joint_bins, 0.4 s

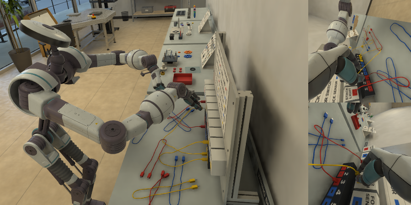R joints 96 22 -73 85 62 -44 -37, 883 117 1037, 63 2 -77, 4 100 6, 1, tips 21 43 153, 24 73 155, 9 56 79. L joints 76 65 -50 122 81 -47 -53, 684 197 1078, 64 -5 -77, 0 100 -6, 9, tips 21 -37 153, 23 -78 155, 9 -54 93. Torso joints 481. Base. Camera 836 -1181 1830, -15 85 -50, 99 14 -6

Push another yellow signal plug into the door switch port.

128 126 128 123 131 129 124 0 128 128 128 128 128 128 128 128 128 128 128 128 128 128 128 128 17 128 128 128 128 128 128 128 128 128 128 128 128 128
